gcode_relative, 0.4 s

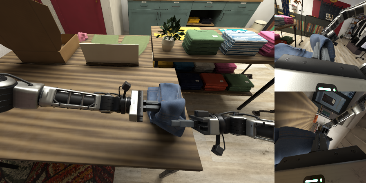R 299 -132 966, 5 100 -5, -59 7 80, 4. L 352 -95 992, -5 -100 0, -100 5 0, 6. Base. Head 0 49. Camera 118 0 1341, 66 0 -75, 0 -100 0

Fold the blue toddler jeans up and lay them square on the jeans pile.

T1 G91 G1 X-4.5 Y0.1 Z8.1 A-0.1 B9.2 C-0.6 S4.7
T2 G91 G1 X0.0 Y0.0 Z0.0 A0.0 B0.0 C0.0 S7.2
